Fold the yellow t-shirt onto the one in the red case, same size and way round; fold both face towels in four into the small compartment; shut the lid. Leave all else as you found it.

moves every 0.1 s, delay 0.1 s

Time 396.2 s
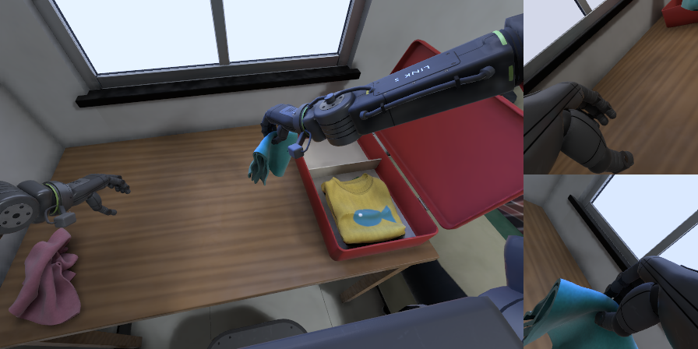C553 R504594352479595524437468571010t513528605i517550605m503550605r489551602l477552592e587518304 L412619322520598509477513404044t513489605i518433605m503433605r489432602l477430592e370566228 E489552

Rt500505499m501499500
hold
hold
Ri501499499m500499500
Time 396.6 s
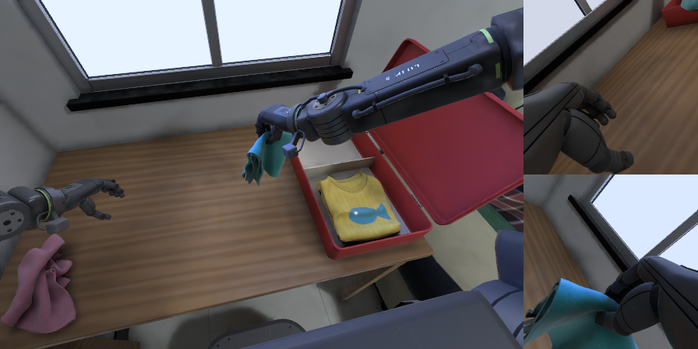C553 R502594352479595524436468570009t513528605i517550605m504550605r489551602l477552592e585518305 L411619321519598509478513403044t513489605i518433605m503433605r489432602l477430592e371566226 E488552

hold
hold
Ri500498500
Rm500499499
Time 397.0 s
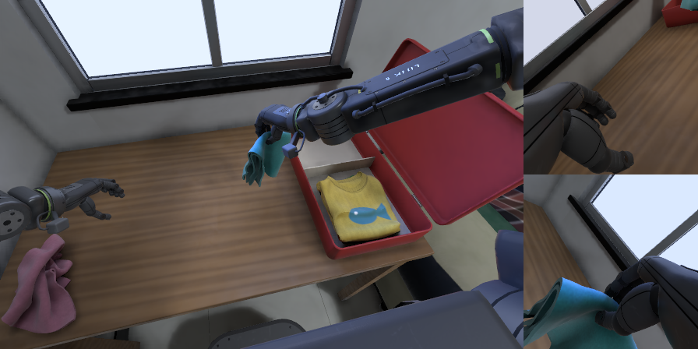C553 R502594352479595524436468570009t513528605i518551605m503550606r489551602l477552592e585518305 L411619321519598509478513403044t513489605i518433605m503433605r489432602l477430592e371566226 E488552

hold
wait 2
Ri500498499
hold
hold
